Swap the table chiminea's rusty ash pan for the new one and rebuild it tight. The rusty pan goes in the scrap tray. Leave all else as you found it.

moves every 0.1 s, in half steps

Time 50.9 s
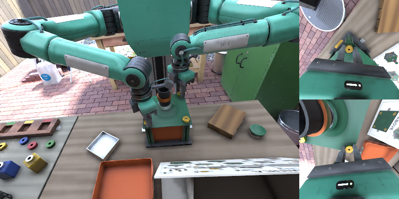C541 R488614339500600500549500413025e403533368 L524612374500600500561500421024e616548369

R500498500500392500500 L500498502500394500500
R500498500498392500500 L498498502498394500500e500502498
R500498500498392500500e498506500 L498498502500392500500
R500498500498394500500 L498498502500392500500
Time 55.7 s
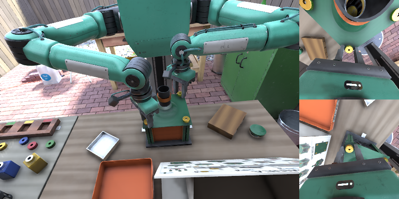C541 R487614339500600500455500589033e401539368 L523612374500600500444500583032e616554369

R500496502500608500500 L500498502500608500500
R500496502500608500500 L500498502500608500500
R500498502500608500500e504494498 L500498502500608500500e498490498
R500498502500608500500 L500498502500608500500
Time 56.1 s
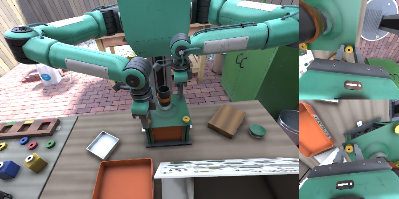C541 R487613339500600500534500594033e401538368 L523612374500600500522500598032e616552369

R500498502500608500500 L500498502500608500500
R500498504500608500500 L500498502500608500500
R500498504500608500500e502496500 L500498502500608500500e500492502
R500498502500608500500 L500498502500608500500
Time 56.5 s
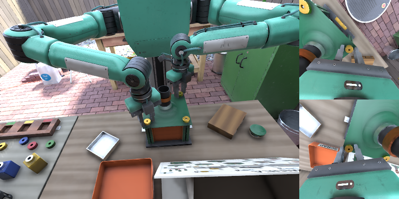C541 R488613339500600500592500538033e401537368 L524612374500600500587500550032e616550369

R500498502500608500500 L500498502500608500500
R500498502500608500500e502492500 L500498502500608500500
R500498502500606500500 L500498502500606502500e500488500
R500498502500606500500 L500498502500606502500
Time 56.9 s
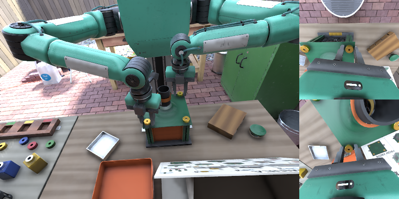C541 R488613339500600500591500459033e402535368 L524612374500600500596500471032e616549369

R500498502500608500500 L500498502500608500500
R500498502500608500500 L500498502500608500500
R500498502500608500500e506492498 L500498502500608500500
R500498502500608500500 L500498502500608500500
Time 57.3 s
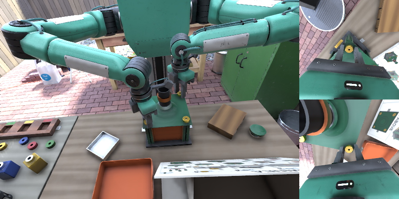C541 R488613339500600500532500405033e402534368 L524612374500600500543500410032e616548369

R500498502500600500500 L500498502500600500500
R500498502500562500500 L500500502500562500500
R500498502500522500500
hold
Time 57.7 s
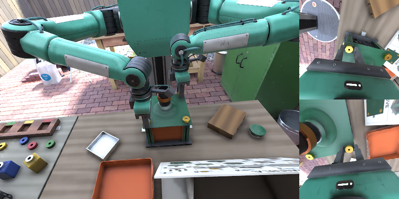C541 R488613339500600500494500400033e403533368 L524612374500600500507500400032e615547369

L500498502500500500500
hold
R500498502500498500467 L500498502500498500468
R500498502500484500500 L500498502500484500500
R500498502500466500500 L500498502500464500500e498494500
R500498502500434500500 L500498502500434500500
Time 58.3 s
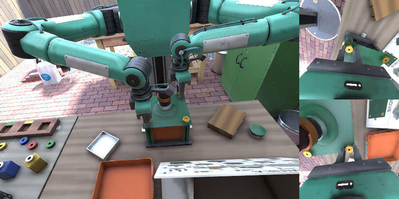C541 R488613339500600500507500400025e402534368 L524612374500600500520500402024e615547369

R500498502500408500500 L500498502500408500500
R500498502500396500500e498508500 L500498502500396500500
R500498500500394500500 L500498502500394500500
R500498500500394500500 L500498502500392500500e498502500
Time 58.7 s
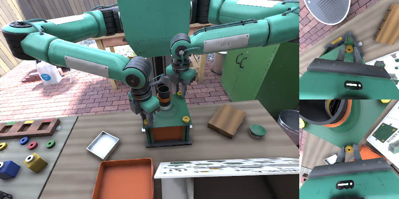C541 R488613339500600500573500432025e402535368 L524612374500600500581500442024e616549369

R500498500500394500500 L498498502500392498500
R500498500500394500500e502506498 L498498502500394498500
R500498500498394500500 L498498502500394500500
R500496500498394500500 L500496502498392500500
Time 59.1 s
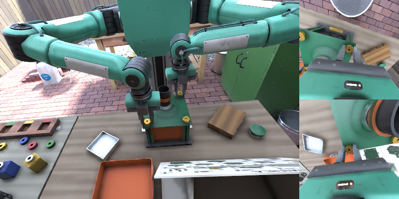C541 R487613339500600500600500506025e402536368 L524612374500600501598500520024e616549369

R502496500498394500500 L500496502498394500500
R502496500500392500500e504502498 L500496502500394500500
R502496500500392500500 L498498502500392500500e500504500
R502494500498394498500 L498496502500392500500
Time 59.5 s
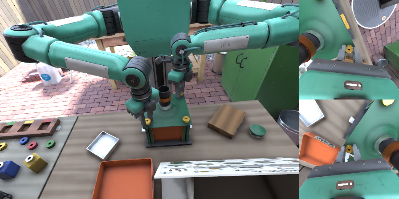C541 R487613339499600501564500576025e402536368 L524612374500600500553500585024e616551369

R502494500498394498500 L498496502500394500500
R502496502500394500500 L498498504500392500500e500506498
R502496500500394500500e500512500 L500496502500394500500
R502496502500394498500 L500494502500394500500
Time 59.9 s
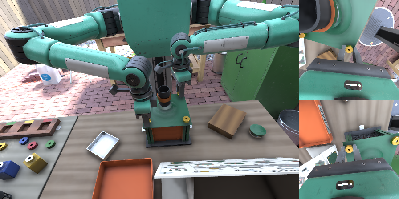C541 R487613339499600500490500599025e401538368 L523611374500600500475500597024e616552369

R502494502498400498500 L500496502500400500500
R502498502498438500500 L500500502500438500500
R502498502500478500500 L500498502500478500500
hold
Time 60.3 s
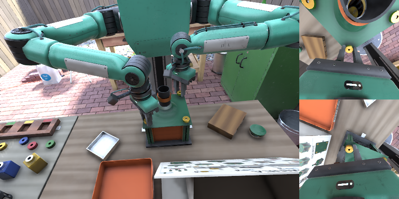C541 R487612339500600500445500583025e401539368 L523611374500600500433500574024e616553369

hold
R502486502 L500484502
R500474504500504500500 L504472500500504500500
R486468512500512500500 L518468489500514500500
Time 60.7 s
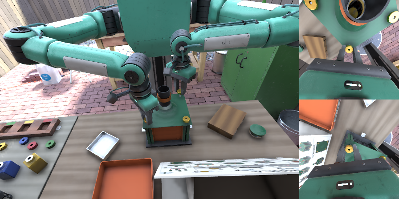C541 R487610339500600500445500584025e400538368 L524608374500600500434500575024e617551369

R469470523500520500500e471482517 L535474473500522500500
R453484533500526500500e455484527 L551488457500528500500
R443500536500528500500 L564502448500532500500
R447518534500528500500 L568522444498534500500
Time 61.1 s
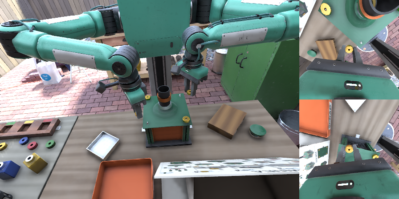C541 R478607345500600500461500592025e391535374 L534605365499600501450499587024e627549376

R455532531500526500500 L568536444498536500500
R457548529502528500500 L566544448500538500500
R455560529502534500500 L566546446500538500500
R453566531500536500500 L566546446498538498500e529508527
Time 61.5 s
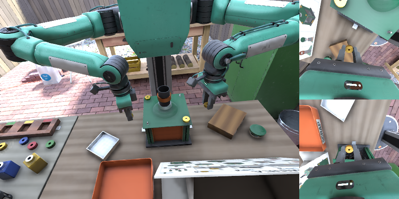C541 R468617351500600500483500599025e382540380 L549615353499600501476499597024e637554385

R453568533500534502500 L566546446498538500500
R453568531500534502500e469532525 L566544448500538500500
R455566529500536500500e471528525 L568546446500538500500
R459566529500534500500 L568548446498538500500
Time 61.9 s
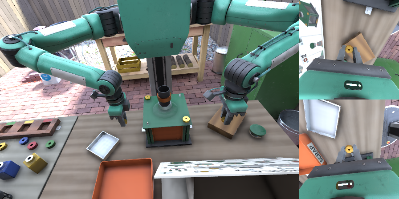C541 R458632357500600500511500599025e374548386 L564626341500600501505499600024e642556390

R463564525498532500500 L566548446498540500500
R475556517500526500500 L559552452498538500500
R490544508500518500500 L551554457498536500500
R498530502500510500500 L535554473500530500500
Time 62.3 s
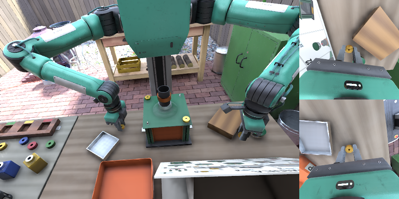C541 R452645361500600500530500595025e371554389 L578637330500600501533500594024e643560392

R500518502 L518548487500522500500
R500508502 L504534496498512500500
L500520502
hold
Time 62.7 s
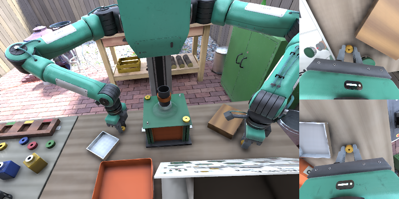C541 R452647360500600500531500595025e371556389 L580646328500600500543500590024e642563392

hold
R500500502500500500513 L500498502500500500514
R500496502 L500496502
hold
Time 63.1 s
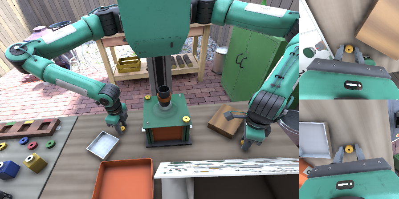C541 R452647360500600500532500595038e371556389 L580646328499600500543500590038e643563392

L498494502
hold
hold
hold
hold
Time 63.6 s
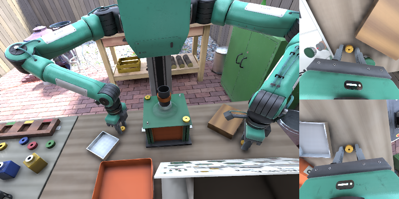C541 R452647360500600500531500595038e371556389 L580645328499600500543500590038e643563392

R500484502 L500484502
R502468502500502500500 L498468502500504500500
R512448506500512500500e502474496 L482452505500512500500e494480490
R524434513500522500500e506470488 L460440511500520500500e487474482
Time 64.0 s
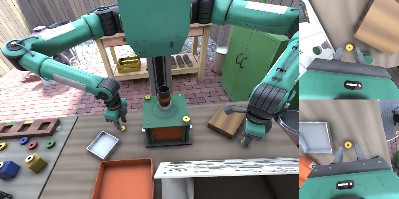C541 R454638361500600500537500593038e371552389 L577638328500600500549500587038e643560392

R537420519500528500500e514468484 L436432514500528500500e477474471
R549412523500532500500e523466477 L421430518500532500500e469476465
R557408526500534500500e531464471 L413430519500534500500
R561410528500534500500e541458465 L413430519500536500500
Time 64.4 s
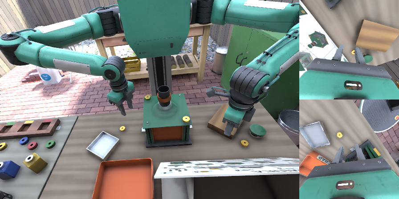C541 R463622365500600500556500583038e375545385 L562625331500600500566500575038e637555385

R567418530500534500500 L411430519500536500500
R573432530500534500500 L411432519500534500500
R575462532502530500500 L407440521502534500500
R569488530502526500500 L405448521500534500500
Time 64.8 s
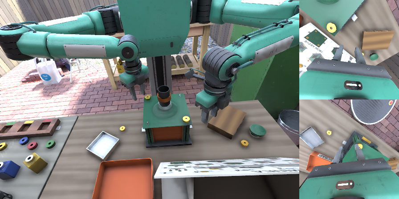C541 R481608373499600500576500564038e388537376 L540609335500600500586500552038e626549375

R553502524500518500500 L409470519500530500500e431486458
R534504517500512498500 L421490518500526500500e441490466
R516502508500506498500 L442500514500518502500e457502477
L462502511500512502500
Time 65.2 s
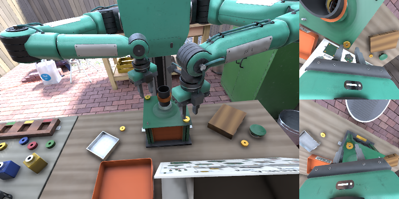C541 R487608375500600500581500558038e396538371 L525607338500600500593500536038e614547368

L484502508
hold
L500500502500500500500
hold
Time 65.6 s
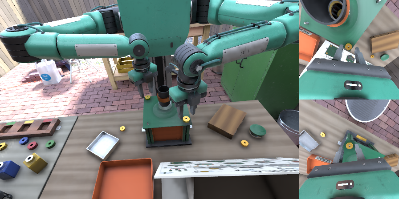C541 R487608375500600500581500558038e396538371 L523607339500600500594500535038e612547367

L500498502
hold
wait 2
R502506504500512500500 L500506500500516500500
R502514504500522500500 L500514500500532500500
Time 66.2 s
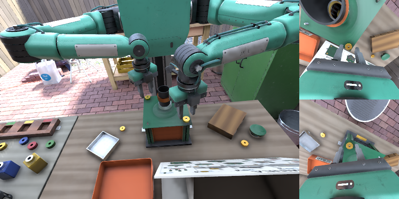C541 R487609375500600500583500555038e396538371 L523608339500600500595500530038e612548367

R502520502500528500500 L500516500500536500500
R500520502498530500500 L500516498500534500500
R500518502498524500500e502506498 L500518498500520500500
R502514504500516500500 L500520502
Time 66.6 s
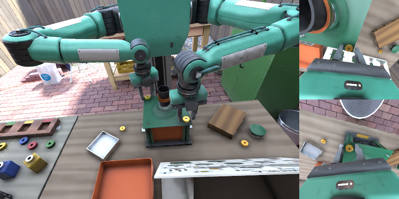C541 R487613375500600500592500539038e397541370 L523611338500600501600500508038e611550367

R502508502500510500500 L500512504
hold
hold
hold
R500498502500500500462 L500498502498502500462
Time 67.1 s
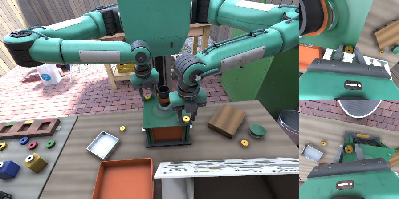C541 R488615376500600500594500533038e397541370 L523614338500600501600500508038e611551367

hold
L500498502500500500500
hold
R500498502500492500500 L500498500500490500500
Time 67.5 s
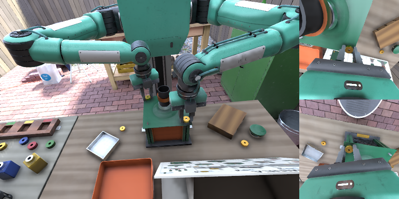C541 R488615375500600500594500533024e397541370 L523614338500600500600500507024e611551367

R500498502500476500500 L500498500500476500500
R500498502500450500500 L500498500500450500500e496496498
R500498502500416500500e502496500 L500498500500418500500
R500498502500396500500 L500498500500396500500
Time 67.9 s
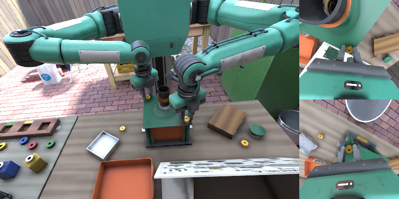C541 R487615375500600500575500566024e397541370 L523614338500600501590500543024e611550367

R500498502500390500500 L500498500498390498500
R502498502500390500500e498494500 L500498502498390498500
R502498502500390500500 L500498502500390498500
R502498504500390500500 L502498502500390500500e500502500
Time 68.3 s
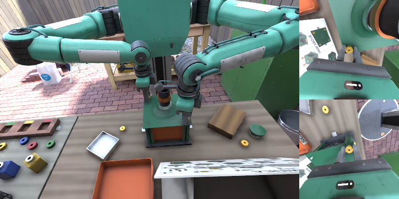C541 R487615375500600500502500600024e397540370 L523614338500600500529500596024e612552367

R502498504500390500500 L502498502500392500500
R502498504500390500500e498494500 L502498502500390498500
R502498504500392500500 L500498502500392498500
R502498504500390500500 L500498502500392500500e500502500
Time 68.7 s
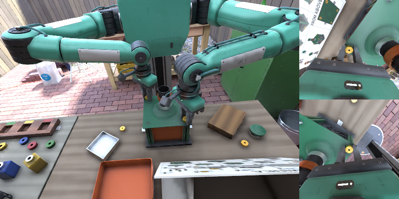C541 R487615375500600500427500569024e397539370 L523614338500600500449500586024e612553367

R500498504500390500500 L500498502500392500500
R500498504500390500500 L500498502500390500500
R500498504500390500500e502496500 L500498502500392498500
R500498504500390500500 L500498502500390498500
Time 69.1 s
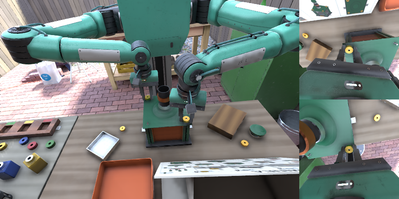C541 R488615375500600500400500492024e397538370 L523614338499600500402499521024e612554367

R500498504500390500500 L500498502498390498500e496502498
R500498504500390500500e502496500 L500498502498392498500
R500498504500392500500 L500498502500392498500
R500498504500390500500 L500498502500392498500
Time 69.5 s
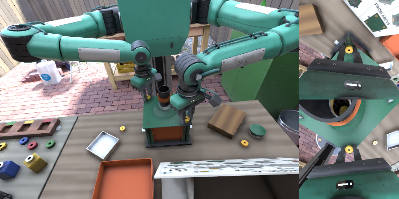C541 R488615375500600500439500421024e398537370 L523614338499600500419499442024e612554367

R500498504500390500500e500496500 L500498502500392498500e498504500
R500498504500416500500 L500498502500390498500
R500498504500460500500 L500498502500390498500
L500498502500416498500
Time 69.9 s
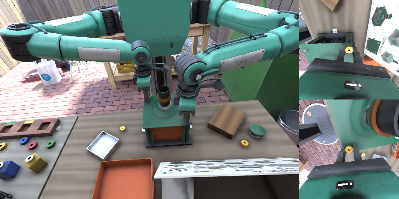C541 R488615375500600500494500400024e398536370 L523614338500600500488500401024e612556367

R498498504500498500500 L500498502500460498500
hold
hold
R498498504500518500510 L500498502500516500510e496492498
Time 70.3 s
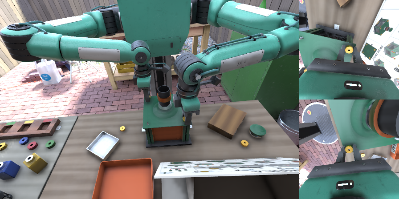C541 R488615375500600500495500400024e398536370 L523614338500600500506500400024e612556367

R498498504500538500508 L500498502500536500508
R500498502500568500500 L500498502500568500500
R502498502500594500500 L500498502500594500500
R502498502500606500500e500502500 L500498502500606500500e496494498
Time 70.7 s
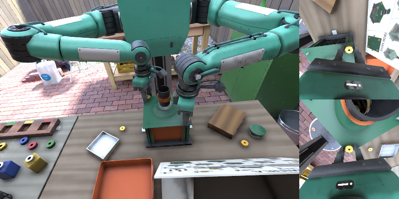C541 R488614376500600500449500414032e398537370 L523613338500600499459499409032e612555367

R500498502500608500500 L500498502500608500500
R500498502500610500500 L500498502500608500500
R500498502500608500500e498504500 L500498502500608500500e496494498
R498500502500608500500 L500498502500608500500
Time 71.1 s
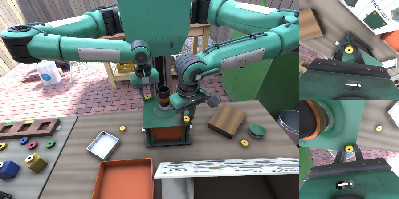C541 R488614375500600500402500479032e397538370 L523614338500600500405499468032e612554367

R500500502500608500500 L500498502500608500500
R500498502500608500500e500504500 L500500502502608500500
R500498502500608500500 L500498502500608500500
R500498502500610500500 L500498502500608500500e496492498
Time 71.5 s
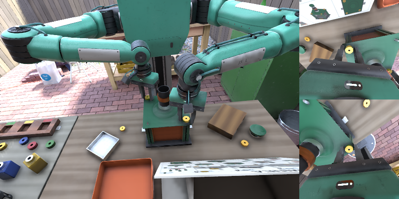C541 R488614375500600500413500549032e397538370 L523613338500600500408499538032e612553367

R500500502500608500500 L500498504500608500500
R500498502500608500500e500502500 L500498502500608500500
R500498502500608500500 L500498502500608500500
R500498502498608500500 L500498502500608500500e496494498
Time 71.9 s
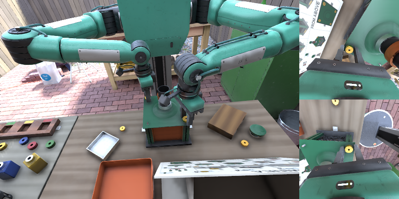C541 R488614375500600501487499599032e397539370 L523613338500600500475500597032e612552367

R500498502498608500500 L500498502500608500500
R500498502500608500500e498504500 L500498502500608500500
R500500502500608500500 L500498502500608500500
R500500502500608500500 L500498502500608502500
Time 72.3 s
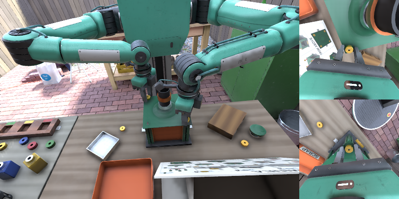C541 R487614375500600500556500583032e397540370 L523613338500600500545500589032e611551367

R500498502500608500500e498504500 L500498502500608502500e498496498
R500498502500610500500 L500498502500608500500
R500498502500610500500 L500498502500608500500
R500500502500608500500e498506500 L500498502500608500500
